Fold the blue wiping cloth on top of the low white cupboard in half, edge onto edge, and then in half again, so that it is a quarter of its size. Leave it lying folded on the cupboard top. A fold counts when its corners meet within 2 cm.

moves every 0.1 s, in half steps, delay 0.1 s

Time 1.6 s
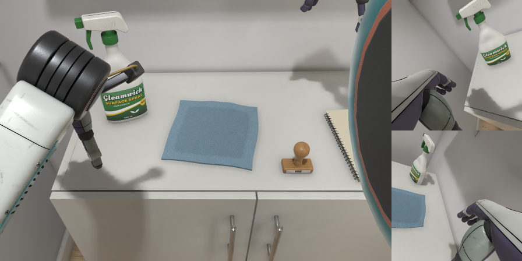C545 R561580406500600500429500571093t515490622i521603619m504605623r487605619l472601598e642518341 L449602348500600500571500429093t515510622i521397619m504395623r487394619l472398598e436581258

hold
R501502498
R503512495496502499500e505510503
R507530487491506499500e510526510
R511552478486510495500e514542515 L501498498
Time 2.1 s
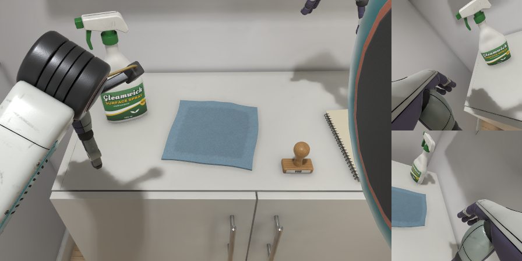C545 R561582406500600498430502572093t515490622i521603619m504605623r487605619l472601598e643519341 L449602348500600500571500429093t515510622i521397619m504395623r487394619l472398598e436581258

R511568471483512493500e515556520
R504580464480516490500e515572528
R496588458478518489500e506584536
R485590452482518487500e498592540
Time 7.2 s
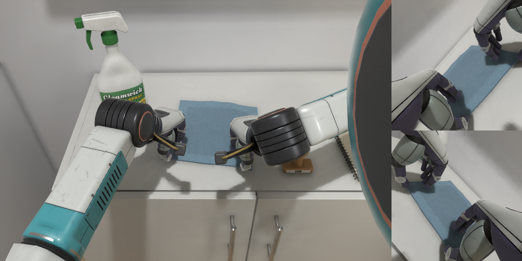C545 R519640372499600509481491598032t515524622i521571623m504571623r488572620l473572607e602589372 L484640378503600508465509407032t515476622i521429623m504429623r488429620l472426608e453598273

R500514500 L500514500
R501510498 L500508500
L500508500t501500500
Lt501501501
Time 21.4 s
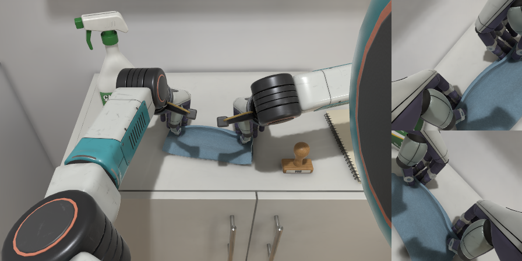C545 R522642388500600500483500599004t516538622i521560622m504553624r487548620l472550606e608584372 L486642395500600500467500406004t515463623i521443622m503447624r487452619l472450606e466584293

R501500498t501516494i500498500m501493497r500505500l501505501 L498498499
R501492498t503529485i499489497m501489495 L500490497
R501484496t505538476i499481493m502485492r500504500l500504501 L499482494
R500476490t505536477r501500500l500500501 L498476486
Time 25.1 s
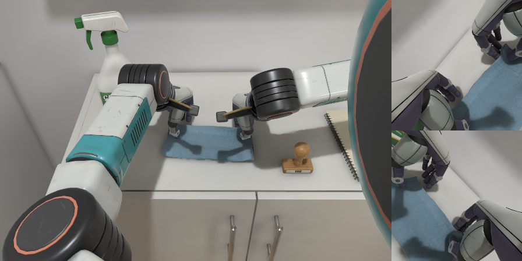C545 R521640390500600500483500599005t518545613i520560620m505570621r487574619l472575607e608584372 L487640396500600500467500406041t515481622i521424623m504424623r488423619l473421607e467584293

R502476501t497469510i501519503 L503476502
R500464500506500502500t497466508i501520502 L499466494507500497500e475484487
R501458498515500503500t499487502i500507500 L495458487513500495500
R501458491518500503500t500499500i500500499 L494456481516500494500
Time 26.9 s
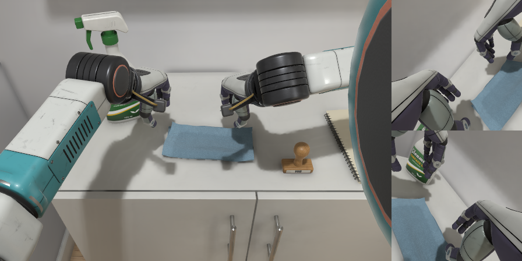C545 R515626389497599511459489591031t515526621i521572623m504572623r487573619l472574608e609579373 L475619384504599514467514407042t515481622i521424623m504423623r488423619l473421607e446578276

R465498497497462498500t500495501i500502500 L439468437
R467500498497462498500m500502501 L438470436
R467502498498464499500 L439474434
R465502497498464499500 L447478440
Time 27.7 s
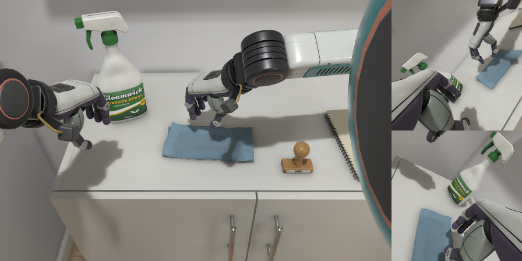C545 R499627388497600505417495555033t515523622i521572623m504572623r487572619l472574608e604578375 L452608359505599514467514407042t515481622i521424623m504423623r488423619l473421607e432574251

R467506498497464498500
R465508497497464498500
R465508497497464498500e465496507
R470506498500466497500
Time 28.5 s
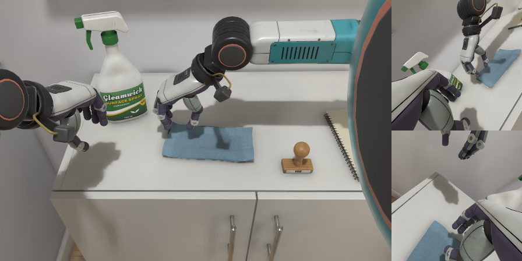C545 R486631387500600500400500509033t515523622i521572623m504572623r487572619l472574608e591579377 L451608359505599513467514407042t515481622i521424623m504423623r488423619l473421607e432574250

L501498498
hold
R501508498
R505526496500500503500
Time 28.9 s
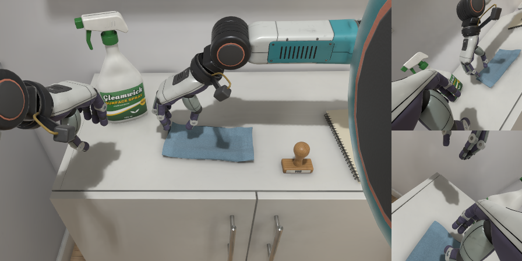C545 R486631387500600500400500508033t515523622i521572623m504572623r487572619l472574608e591579377 L451607359505599513467514407042t515481622i521424623m504423623r488423619l473421607e432574250

R507540497
R506538499500500503500
R501532498
R500526500
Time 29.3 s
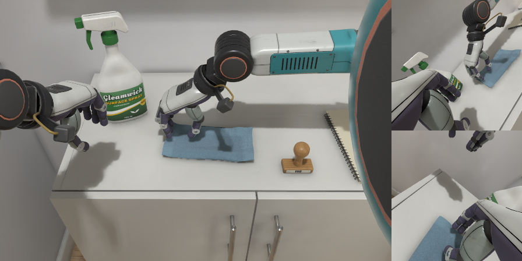C545 R487638387498600500400498508033t515523622i521572623m504572623r487572619l472574608e592582376 L451607359505599513467514407042t515481622i521424623m504423623r488423619l473421607e432574250

R500520500
R500512500
R501508498
hold
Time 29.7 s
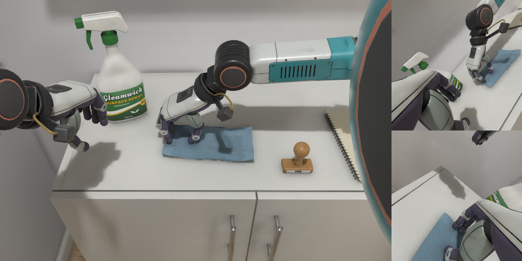C545 R487642387498600500400498508033t515523622i521571623m504571623r487572619l472574608e592583376 L451607359504599513467514407042t515481622i521424623m504423623r488423619l473421607e432574250

R503508500t499501500m499501500
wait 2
R503506500t500504500i500499500m500497500r500497500l500499500
R504504501t500505500i500497500m500495500r500495500l500497500
R506504499r500495500l500497500
R506506499t500504500i500497500m500495500r500495500l500496500
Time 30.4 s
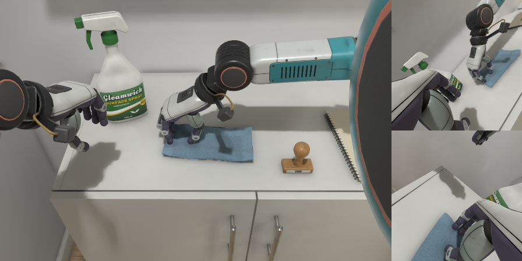C545 R487642387498600500400498508028t515526622i521570623m504569623r487569619l472572608e592583376 L451607359505599513467514407042t515481622i521424623m504423623r488423619l473421607e432574250

R506506499t500504500i500497500m500495500r500495500l500495500
R506506499t500504500i500497500m500495500r500495500l500495500
R507506500t500504500i500497500m500495500r500495500l500495500
R507506500t500504500i500497500m500495500r500495500l500495500
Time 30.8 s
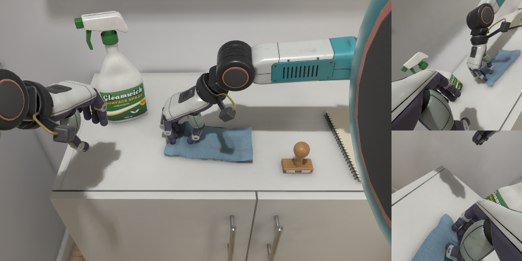C545 R488642387498600500400498508021t515529622i521567623m504564623r487563619l472566608e593583376 L451607359505599513467514407042t515481622i521424623m504423623r488423619l473421607e432574250

R506506499t500504500i500497500m500495500r500495500l500495500
R507506497t500504500i500496500m500494500r500495500l500494500
R507506497t500505500i500496500m500494500r500495500l500494500
R506506499t500505500i500496499m500494499r500495500l501494499
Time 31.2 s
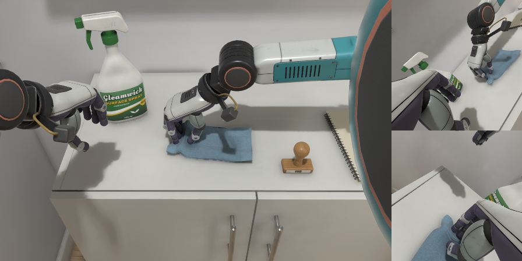C545 R489642387498600501400498508014t515532622i521563623m504559623r487557620l472560608e594583376 L451607359505599513467514407042t515481622i521424623m504423623r488423619l473421607e432574250

R506506499t500505500i500496499m500493499r500495500l501495499
Rt499505500m500493500r500494500l500496499
Rt499506500i500499500r500494500l500499500
Rt499507499m501493499
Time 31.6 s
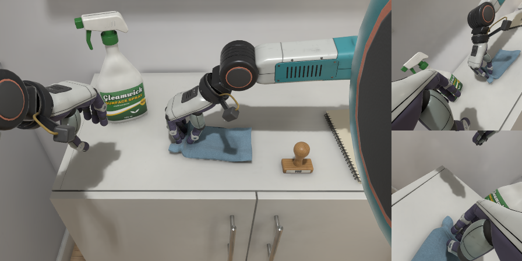C545 R489641387498600501400498508006t515535623i521559622m503553624r487550620l472554607e594583376 L451607359505599513467514407042t515481622i521424623m504423623r488423619l473421607e432574250

Rt500502499m501498498
Ri500499500l500497499
Ri500496499l500496499
R503504500
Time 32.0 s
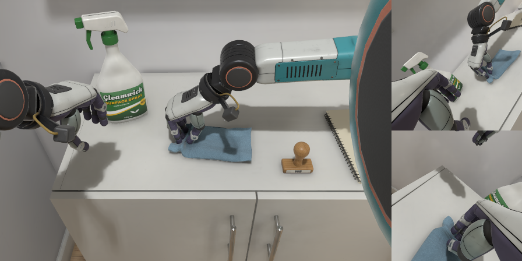C545 R489642387498600501400498508005t516536623i521559622m504553624r487548620l472552607e594583376 L451607359505599513467514407042t515481622i521424623m504423623r488423619l473421607e432574250

R504492498
R507480497m500499500
R511470498499500504500
R518464498500500510500
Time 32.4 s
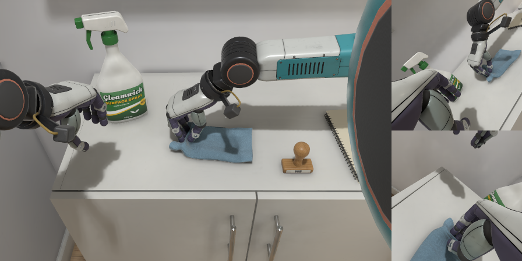C545 R490639386498600500400498508004t515536622i521556621m504553623r487547620l472550606e595582376 L451608359505599513467514407042t515481622i521424623m504423623r488423619l473421607e432574250

R527462497501500513500
R535466496502500514500
R542470496501500516500t501513495i500498499m500495498r500503500l500502501
R540478496500500514500t503527487i500490496m501491495
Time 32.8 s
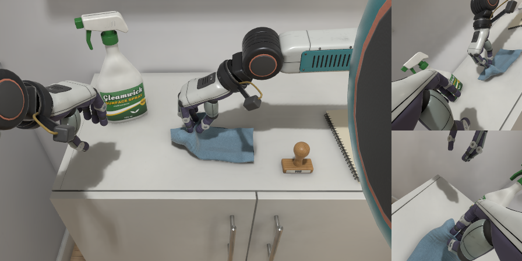C545 R496631386488599502401488508003t515536622i521556621m504553624r487547620l472550606e605579375 L451607359505599513467514407042t515481622i521424623m504423623r488423619l473421607e432574250

R521488498t505537477i499482493m501487493
R506496499500500503500t505536478
hold
R500500500t505537478i495480492m500483493r500497500l500498499
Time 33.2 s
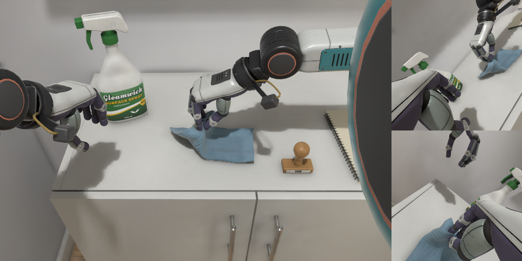C545 R500629386482598502402482508000t517541621i525555621m505553623r487550620l472552607e612577373 L451608359505599513467514407042t515481622i521424623m504423623r488423619l473421607e432574250

Rt504537477
Rt504538477i495479491
Rt504539476i495478490m500483491l500499500
hold
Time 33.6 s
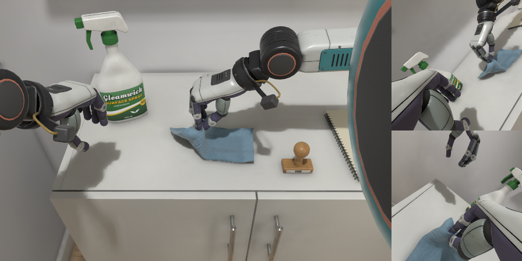C545 R500629386482598502402482508000t516542621i522556621m505552625r487547620l472550606e612577373 L451607359505599513467514407042t515481622i521424623m504423623r488423619l473421607e432574250

Rm501483491
hold
hold
hold
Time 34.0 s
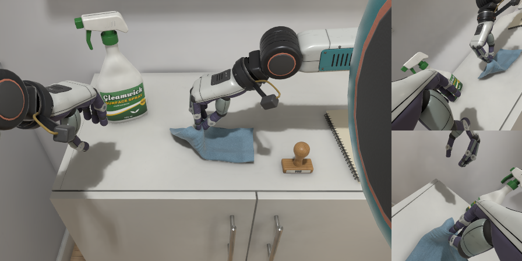C545 R500629386482598502402482508000t517543622i523557622m503552625r487547620l472550606e612577373 L451607359505599513467514407042t515481622i521424623m504423623r488423619l473421607e432574250

hold
hold
R482506502499500492500
R463516503499500484500e444508516
R457522501499500484500
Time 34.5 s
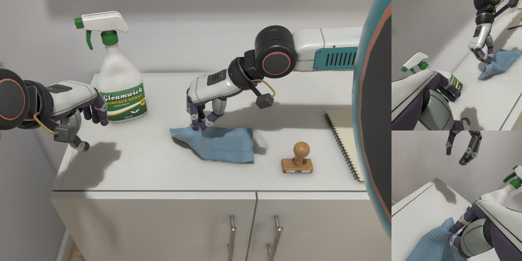C545 R497630386486599501401486508000t517543622i523557622m502552625r487547620l472550606e610578373 L451607359504599513467514407042t515481622i521424623m504423623r488423619l473421607e432574250

R463526500499500484500
R472530502499500487500
R476530503501500491500
R484528501501500496500
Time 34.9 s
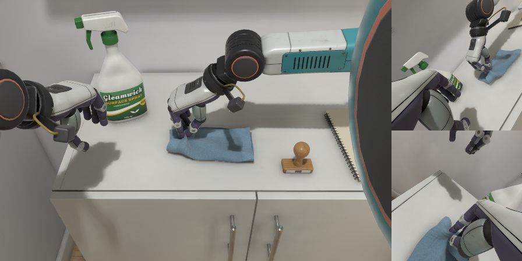C545 R490637387497600500400497508000t517543622i523557622m502552625r487547620l472550606e597580376 L451607359505599513467514407042t515481622i521424623m504423623r488423619l473421607e432574250

R491522499
R497514500
hold
hold
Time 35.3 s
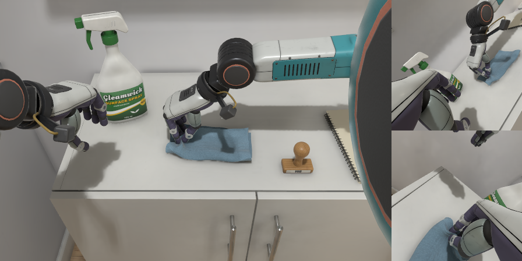C545 R488641387498600500400498508000t517543622i523557622m502552625r487547620l472550606e593583376 L451607359505599513467514407042t515481622i521424623m504423623r488423619l473421607e432574250

hold
R498500499t504533479i497480491m503487493r500503500l499502501
R496500499t501513492i498494498m501503499r499511501l498510502
R494500501t499487500i498510501m501515499r499521501l499519502
R493500500t498477501i498516501m502519500r499521500l501522501
R493500500t499474501i499516501m502517499r501516499l502516500
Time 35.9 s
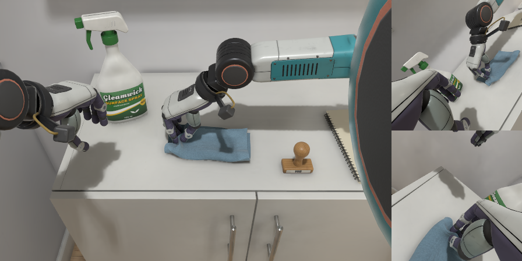C545 R487641387498600500400498508005t516540620i521562622m502559624r486561621l470563608e593583376 L451607359505599513467514407042t515481622i521424623m504423623r488423619l473421607e432574250

R494500501t499478500i500510500m502512499r501509499
R494498501t500485499i500503500m501505499l501504499
R493496500
R496494499t500500501i500499500
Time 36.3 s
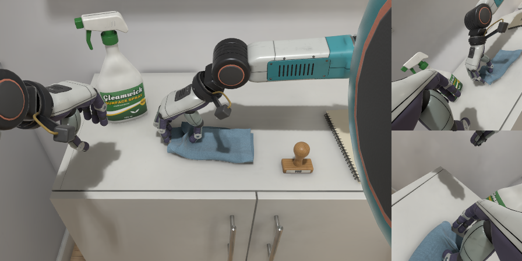C545 R486641387498600500400498508045t515514621i521575623m504574623r487574620l472575608e591583376 L451607359505599513467514407042t515481622i521424623m504423623r488423619l473421607e432574250

R496490499t500507501
R496480499t500508501
R496472499t500506500
R498464499
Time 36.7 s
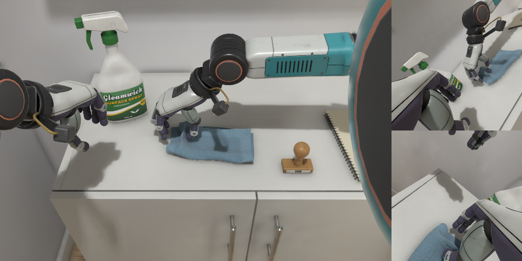C545 R484638387498600500400498508040t515519622i521574623m504574623r487574620l473576607e590583376 L451607359505599513467514407042t515481622i521424623m504423623r488423619l473421607e432574250

R503460500
R503474500
hold
R500498500
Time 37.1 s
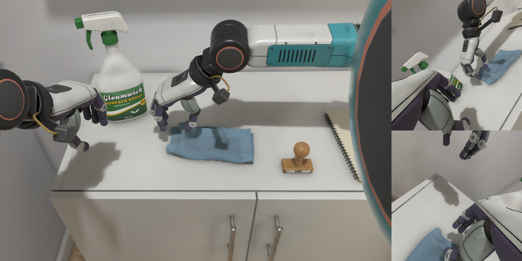C545 R485632387498600500400498508038t515521622i521574623m504574623r487574620l473576607e591580377 L451607359505599513467514407042t515481622i521424623m504423623r488423619l473421607e432574250

hold
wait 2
R515514506500512500500t500503500i500497500m500496500r500497500l500497500
R531528512500522500500t500504499i500499500m500499500
R526534509500516500500t501516496i500492499m500495499
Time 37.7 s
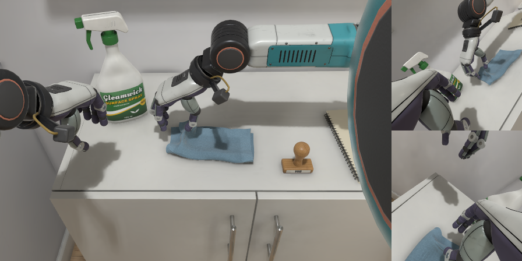C545 R486633388498600500401498512037t515521622i521573623m504573623r487574620l473575608e592580377 L451607359505599513467514407042t515481622i521424623m504423623r488423619l473421607e432574250

R510530503500506500500t500502500i500499500m500498500
R501526498t500506499i500497500m500497500
R500518497t501512496i500492499m500495499e497500500
R501508498t500496501i500501500m500501500
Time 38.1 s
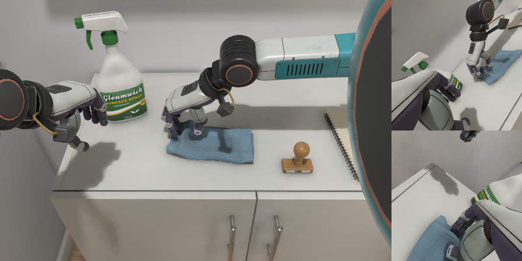C545 R489639389498600500402498519026t515529621i521570623m504569623r487571620l473573608e595583376 L451608359505599513467514407042t515481622i521424623m504423623r488423619l473421607e432574250

hold
Ri500505501
hold
hold
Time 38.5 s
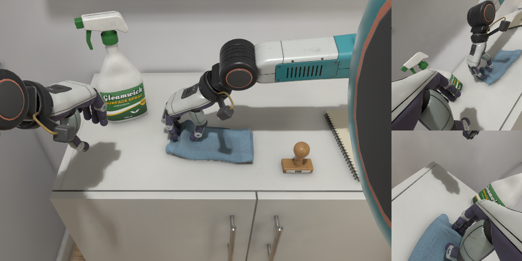C545 R489641389498600500402498519028t515527622i521570623m504570623r487571620l473573608e594582376 L451607359505599513467514407042t515481622i521424623m504423623r488423619l473421607e432574250

hold
R500500500t500502500i500497500m500499500r500497500l500496500
Rt500505500i500494500m500496500r500494500l500493500
Ri500493499l500493500
Rt500504500i500493499m500496500r500494500l500494500
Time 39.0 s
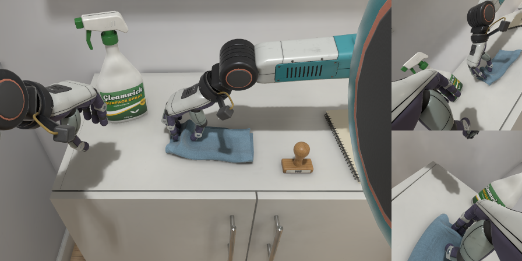C545 R489641389498600500402498519024t515528622i521566623m504568623r487567620l472568608e594582376 L451607359505599513467514407042t515481622i521424623m504423623r488423619l473421607e432574250

Rt500504500i500495499m500496500r500494500l500496500
Rt500504500i500498500m500496500r500494500l500496500
Rt500504500i500499500m500496500r500494500l500496500
Rt500504500i500499500m500496500r500494500
